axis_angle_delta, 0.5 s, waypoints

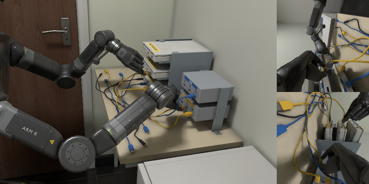R 740 -121 76, 76 6 -64, -1 100 8, 3, tips 13 34 125, 16 58 126, 7 45 62, -10 43 56, -22 42 50. L 642 56 159, 78 -8 -62, 1 99 -12, 3, tips 14 -34 125, 17 -58 127, 7 -45 63, -10 -43 56, -22 -42 51. Base. Camera 330 -893 576, 27 85 -46, 96 -28 4

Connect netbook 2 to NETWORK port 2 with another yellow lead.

right position: 0.8 -0.2 0.0; gripper: 0.0; thumb: 0.3 1.3 -0.4; index: 0.2 -1.2 -0.4; middle: 0.0 0.0 0.0; ring: 0.0 0.0 0.0; little: 0.0 0.0 0.0
left position: 0.9 0.0 -0.1; gripper: 0.0; thumb: 0.3 -1.7 -0.5; index: 0.1 1.7 -0.6; middle: 0.0 0.0 0.0; ring: 0.0 0.0 0.0; little: 0.0 0.0 0.1
